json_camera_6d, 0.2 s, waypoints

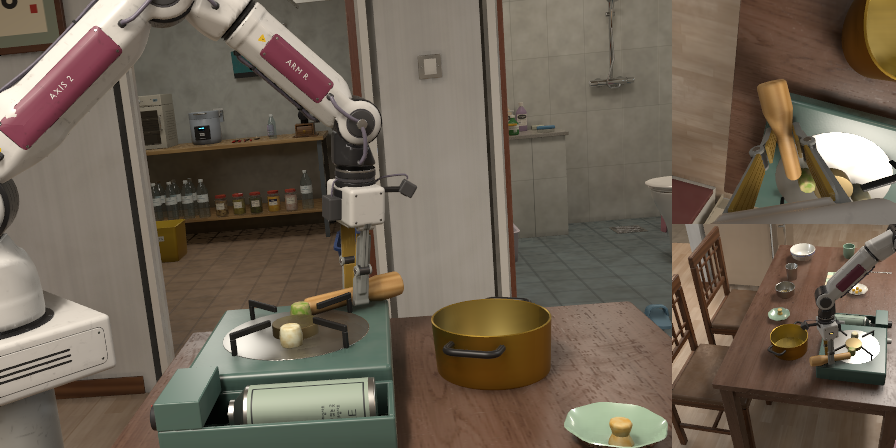R 32 108 1216, 1 96 26, 39 24 -89, 29. Camera 1174, -9 -98 -19
{"arm": {"position": [0.032, 0.108, 1.216], "rotation": [0.919, -0.110, 0.378, 0.394, 0.239, -0.888], "gripper": 0.029}}

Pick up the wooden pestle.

{"arm": {"position": [0.032, 0.098, 1.214], "rotation": [0.919, -0.111, 0.378, 0.394, 0.239, -0.888], "gripper": 0.000}}
